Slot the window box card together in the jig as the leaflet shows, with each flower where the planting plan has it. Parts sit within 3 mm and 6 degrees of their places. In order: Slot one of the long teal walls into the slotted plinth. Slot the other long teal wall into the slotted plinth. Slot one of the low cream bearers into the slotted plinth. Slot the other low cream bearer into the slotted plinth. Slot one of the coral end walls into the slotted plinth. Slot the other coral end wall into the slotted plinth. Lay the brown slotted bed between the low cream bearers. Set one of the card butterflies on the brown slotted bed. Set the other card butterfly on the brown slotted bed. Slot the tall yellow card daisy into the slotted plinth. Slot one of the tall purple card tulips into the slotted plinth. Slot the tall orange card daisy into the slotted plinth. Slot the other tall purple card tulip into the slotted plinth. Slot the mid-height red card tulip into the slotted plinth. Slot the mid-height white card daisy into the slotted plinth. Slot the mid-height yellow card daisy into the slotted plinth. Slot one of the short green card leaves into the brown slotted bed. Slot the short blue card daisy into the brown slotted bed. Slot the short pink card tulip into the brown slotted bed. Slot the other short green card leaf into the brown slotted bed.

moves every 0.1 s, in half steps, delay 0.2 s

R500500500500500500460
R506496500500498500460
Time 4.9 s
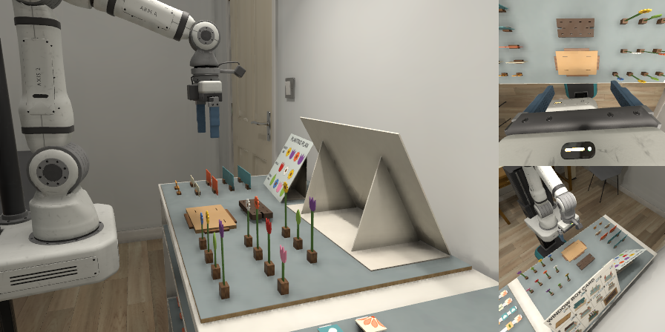C512 R472531484500600500537500407110e385446464

R514490500500498500460
R528484498498488502460
R544482496496474502460
R560482495496458504460
R568484495494448506460
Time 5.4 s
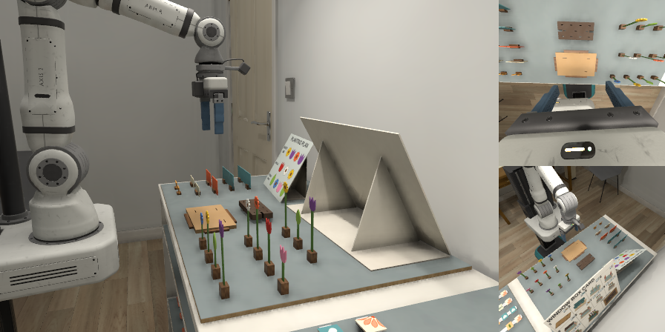C512 R476529484500600499543500410086e387446465

R572484495494442506460
R570486495492440504460
R566486493492438504461
R562486495492438504500
R562488495494438504500
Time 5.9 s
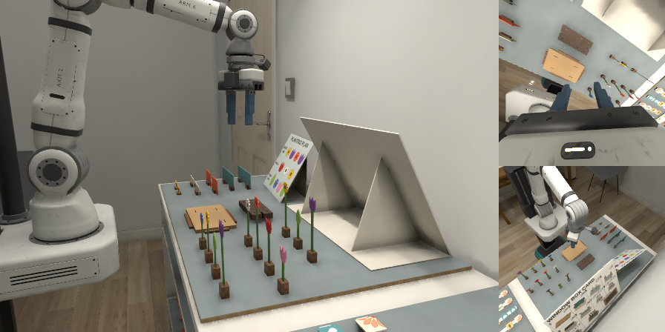C512 R494524483497600492581498441041e405448468

R560488495494438506500
R558488493492438506500
R558488495492438504500
R558488497492438504500
R558486497494438504500
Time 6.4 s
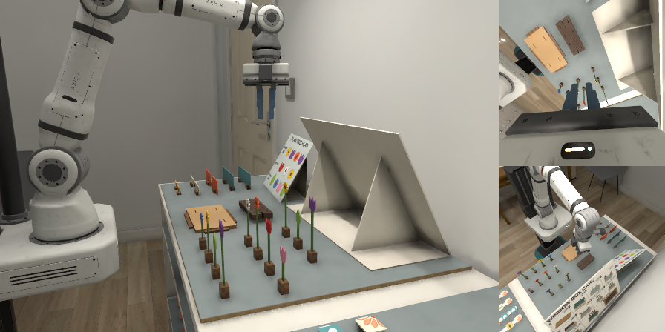C512 R510521481498599484600501495016e419452471

R562488495494438506500
R562488495492440506500
R564488495492440504500
R566486497494438504500
R568484495494438504500
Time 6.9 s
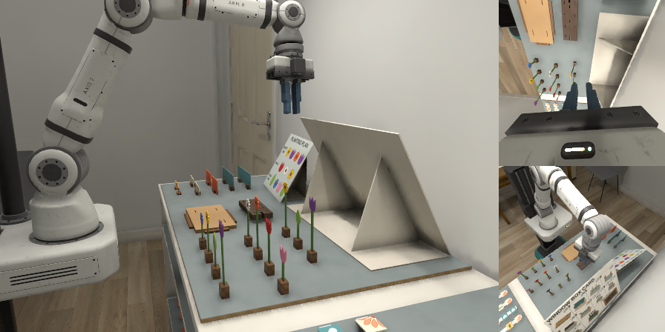C512 R526518480504598478587507549016e431458474

R572486495492440504500
R568488497494446504500
R564490497494454504500
R556492497496466502500
R548496499498478500500
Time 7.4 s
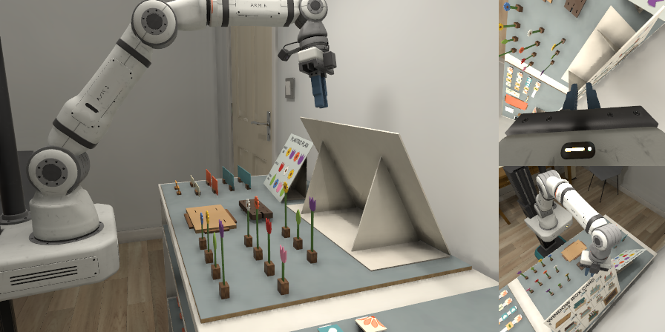C512 R544514479512597477550514585016e445466475

R534500498
R518504498500496500500
R506504500
hold
hold
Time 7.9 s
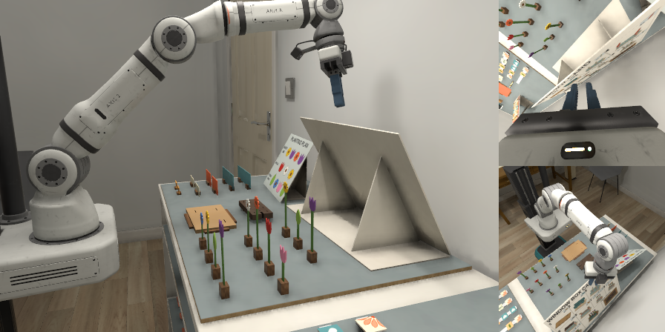C512 R553514479514596477537516591016e455475476

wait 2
R500486500
R496474504
R482466522500504500500
R464466546502506500500
R443494571504512500500
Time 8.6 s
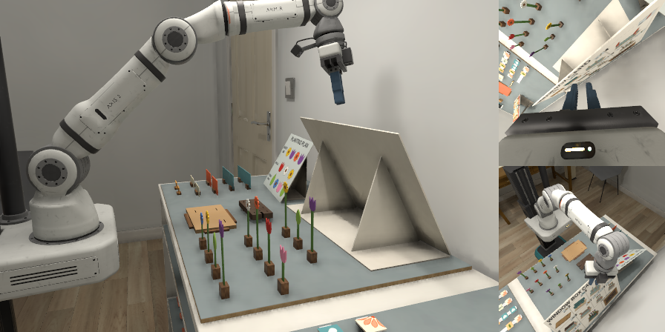C512 R553512479514596478537516591016e456476476

R429530587504518500500
R423554595506522500500
R423560597508524500500
R423560597510528502500
R423560597510530502500
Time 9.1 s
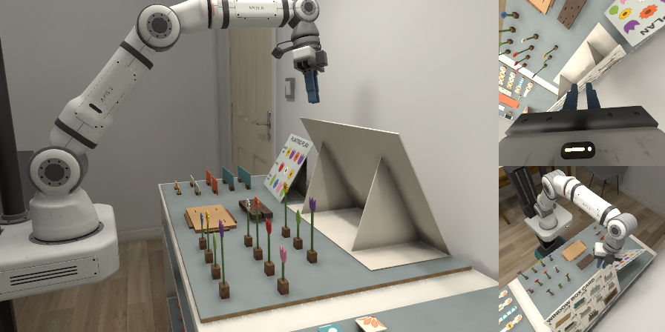C512 R538514498511597479549513586016e443466482

R423562597510530502500
R423562597510530502500
R423560597510530502500
R423560597510532500500
R423560597512532500500
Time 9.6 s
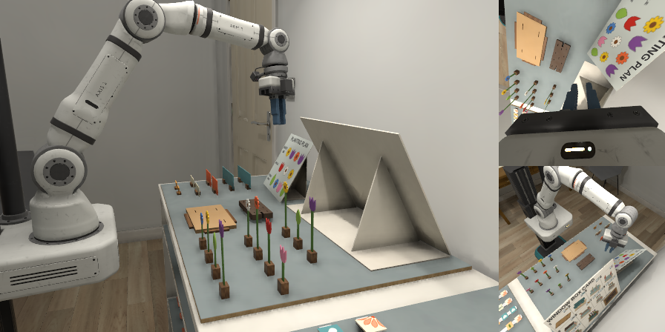C512 R518531523506599485570507571016e433462489

R425562597512530502500
R425562597510530502500
R425562597510528502500
R427560593510526500500
R431560587508522500500
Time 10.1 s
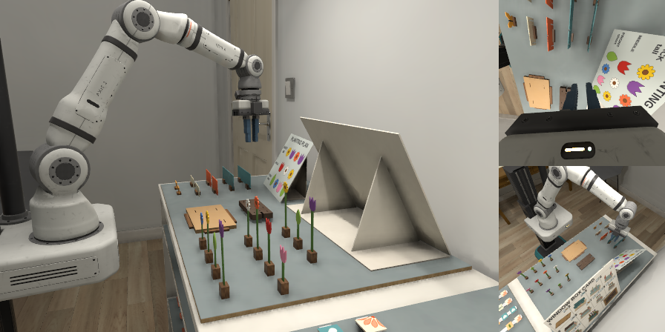C512 R498547549502600493587502549016e427462497

R443562575506518502500
R455562560506514502500
R472556536504510500500
R484546518502506500500
R494530508502502500500
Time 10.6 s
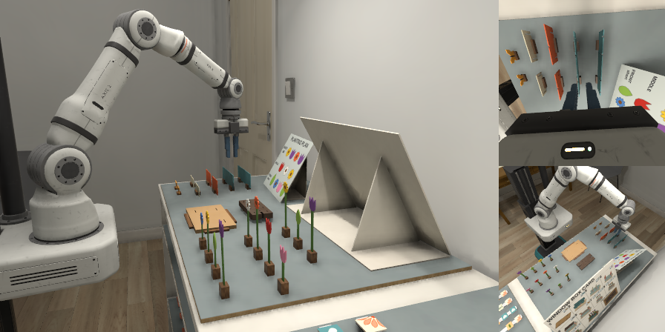C512 R481563570500600498595500532016e425465508

R500516502
R500504500
hold
hold
hold
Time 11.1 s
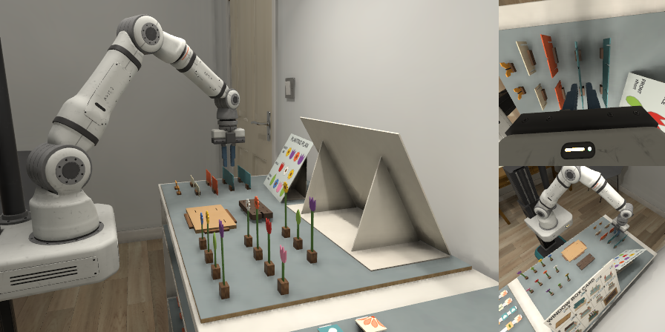C512 R479571573500600500596500529016e426467511

hold
R496504502
R492510504
R494520504
R498528502
R500530500
R500526500
